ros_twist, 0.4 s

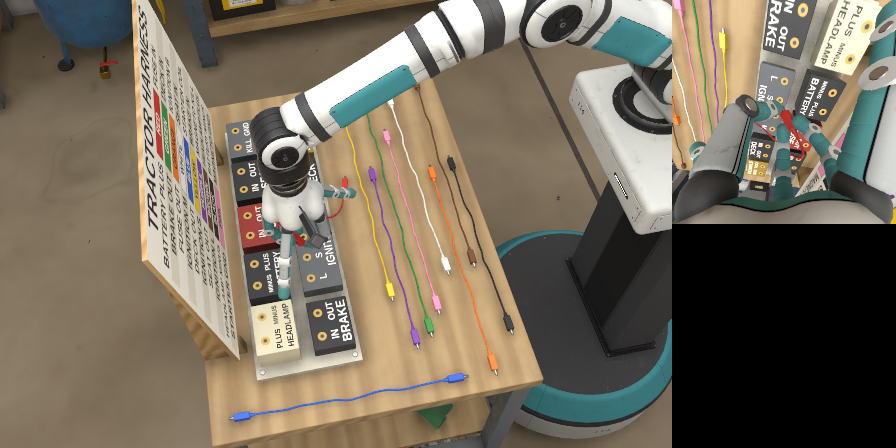R 722 107 168, -4 4 -100, 77 -64 -5, 20, tips 0 -18 147, 112 -36 129, 12 14 147, -12 14 147, -111 -36 130. Base. Camera 731 747 1171, -6 -55 -84, -98 18 -5

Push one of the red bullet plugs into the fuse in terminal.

twist: {linear: {x: 0.067, y: -0.112, z: 0.038}, angular: {x: -0.23, y: -0.34, z: 0.57}}
gripper: {position: 0.006}
thumb: {thumb_x: 0.000, thumb_y: 0.000, thumb_z: 0.000}
index: {index_x: 0.000, index_y: 0.000, index_z: 0.000}
middle: {middle_x: -0.003, middle_y: -0.002, middle_z: 0.000}
ring: {ring_x: 0.000, ring_y: 0.000, ring_z: 0.000}
little: {little_x: 0.000, little_y: 0.000, little_z: 0.000}
cmd_vel: {linear: {x: 0.000, y: 0.000}, angular: {z: 0.000}}
